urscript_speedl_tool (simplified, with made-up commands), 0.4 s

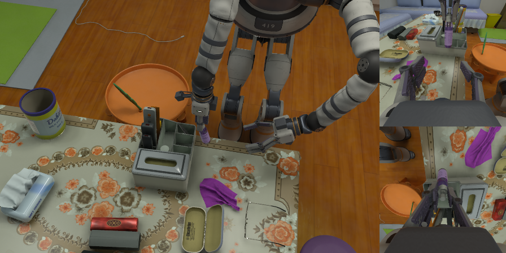R 38 1022 801, -1 100 5, -21 4 -98, 20. L 206 1082 784, -93 37 -2, -3 0 100, 80. Camera 1654, 0 79 61, 100 0 0

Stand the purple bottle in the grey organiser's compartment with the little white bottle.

right: speedl(in_tool([-0.207, -0.069, 0.007, -0.10, -0.40, -0.08]), a=5)
right: rq_move(255)
left: speedl(in_tool([-0.009, -0.001, -0.049, 0.00, 0.00, 0.00]), a=5)
left: rq_move(86)
